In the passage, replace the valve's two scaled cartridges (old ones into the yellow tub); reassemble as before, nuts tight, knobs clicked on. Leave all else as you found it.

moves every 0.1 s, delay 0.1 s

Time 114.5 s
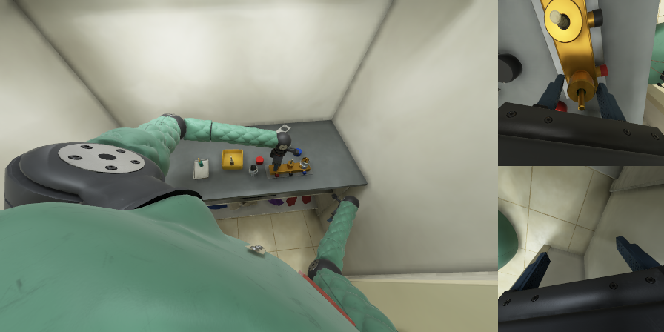C556 R641779338500600500578500562110e565675248 L540706388501600500488500401054e417623375 E534555

L500498499501444500500
L500499499501444501500
L500499498500443500500
L500498498500444500500e504520485
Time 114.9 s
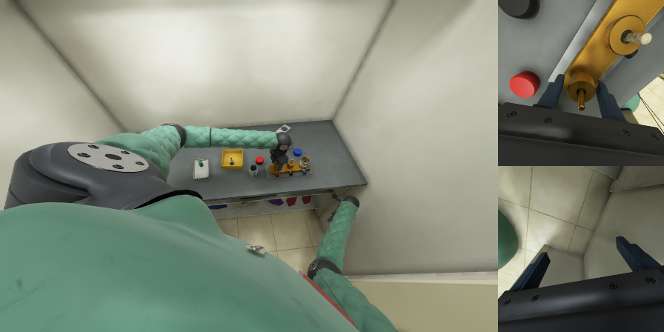C556 R641779338500600500578500562110e565675248 L540706389500600500565500424054e416631370 E534555

L500499499500443500500
L501499499500443500500
L500499498500443500500
L500498498501443500500e507523482
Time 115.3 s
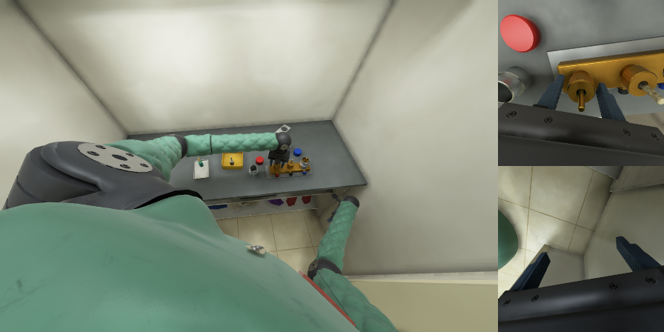C556 R641779338500600500578500562110e565675249 L540706388500600500600500497054e417641362 E534555

L500499499501444500500
L500499499500444500500
L500498499500444500500
L501498498500444501500e514524475
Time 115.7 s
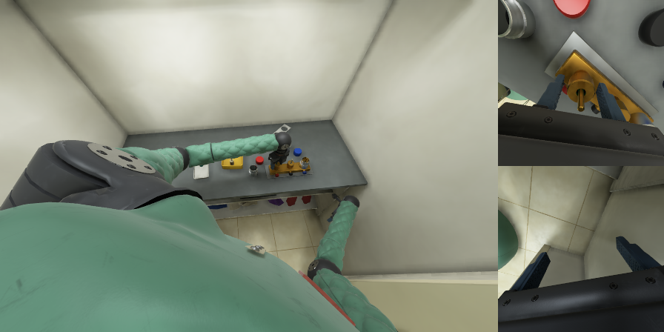C556 R641779338500600500578500562110e565675249 L540706389500600499569500572054e419651352 E534555

L501499498501445501500
L500499499501448500500
L500499498501467500500e511515484
hold
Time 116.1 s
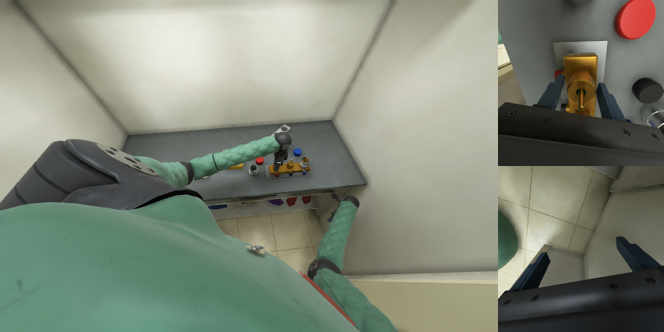C556 R641779338500600500578500562110e565675249 L539706389500600499499501600054e423660341 E534555

hold
L500499499500500500500
hold
L500498498500500500460
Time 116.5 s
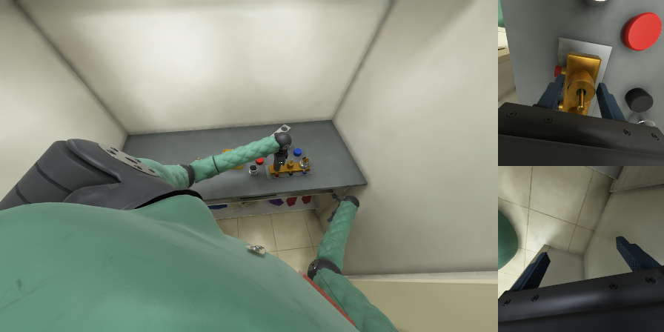C556 R641779338500600500578500562110e565675249 L539706389500600500495500600054e423660341 E534555

L500498498500500500460
L500499499500500500460
hold
L501499499500500500461
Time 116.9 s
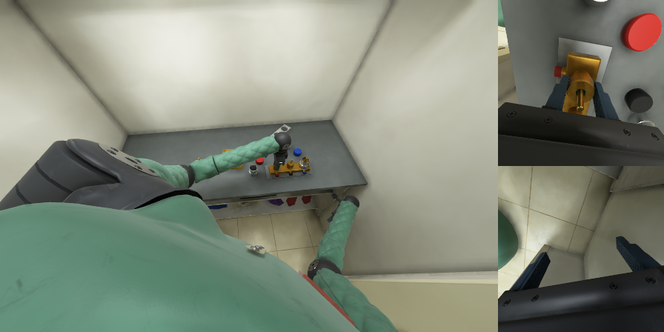C556 R641779338500600500578500562110e565675249 L539706389500600500495500600039e423660341 E534555

hold
L501499499500504500500
L501499499500522500500
L501499499500541500500
L501499499500550500500e494476529
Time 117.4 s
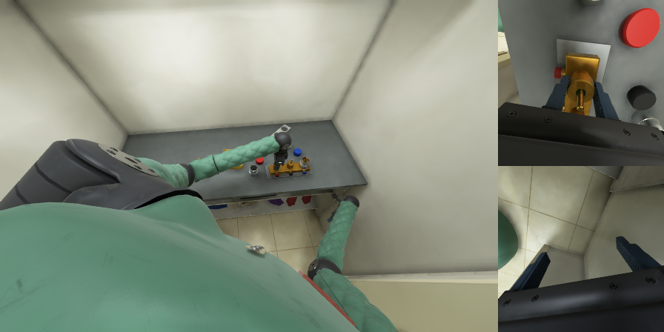C556 R642779338500600500578500562110e565675249 L540706389500600500516500599039e421656346 E534555

L501499498500552500500
L501499498500552500500
L501499498500554500500e498476526
L501499498501552500500
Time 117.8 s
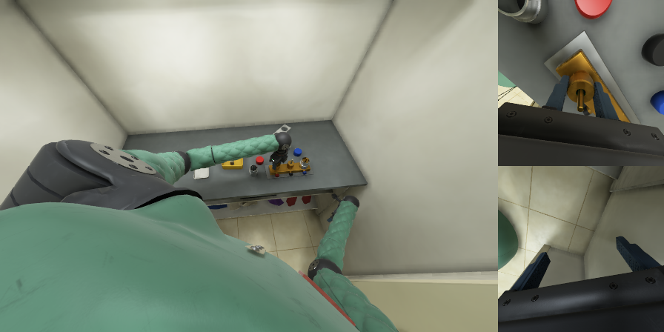C556 R642779338500600500578500562110e565675249 L540706389500600500580500560039e418646357 E534555

L500499498501553500500
L500499498500552500500
L500499498500552500500e502479520
L500499498500552500500
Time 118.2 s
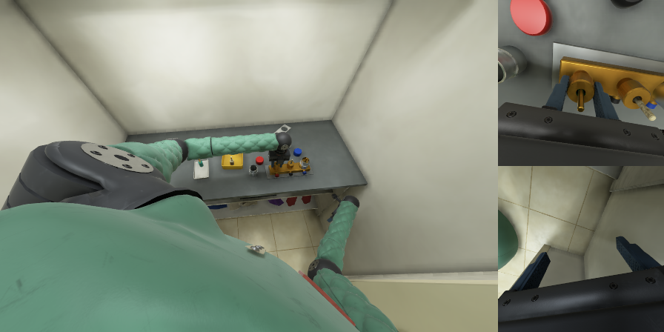C556 R642779338500600500578500562110e565675249 L540706389500600500600500496039e417639363 E534555

L500499498500552500500
L500499498500551500500
L500499498500552500500
L500499498500553500500e505481516
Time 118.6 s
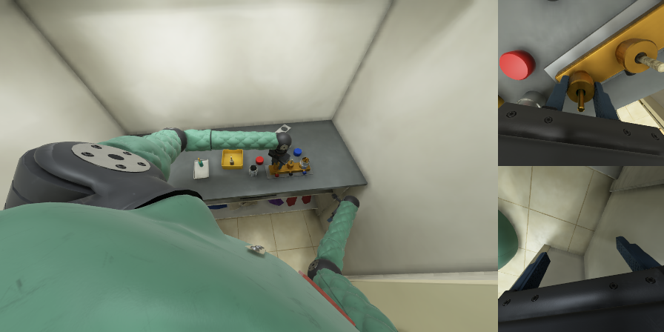C556 R641779338500600500578500562110e565675248 L540706389500600500562500422039e417629372 E534555

L500499498500553500500
L499499498500552500500
L499499498500552500500
L499499499500552500500
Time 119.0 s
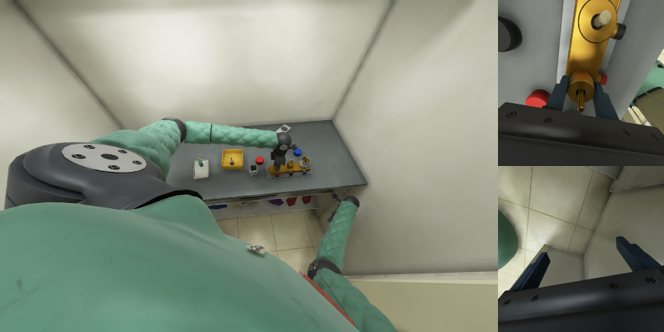C556 R641779338500600500578500562110e565675248 L540706388500600500490500401039e417621377 E534555

L499499499500553500500
L499499499500552500500e508484512
L500499499500552500500
L500499499500552500500
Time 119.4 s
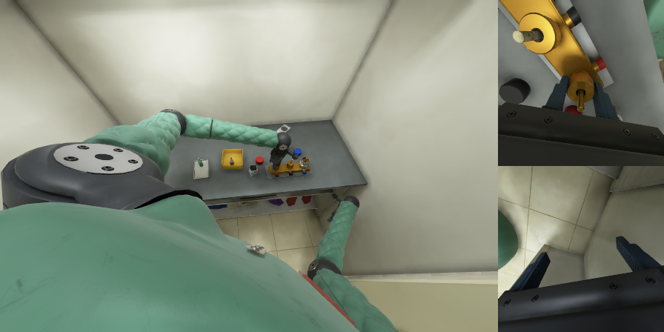C556 R641779338500600500578500562110e565675249 L540706388500600500423500436039e419614382 E534555

L500499499500553500500
L500499499500552500500
L500499499500551500500
L500499500500552500500e510486509
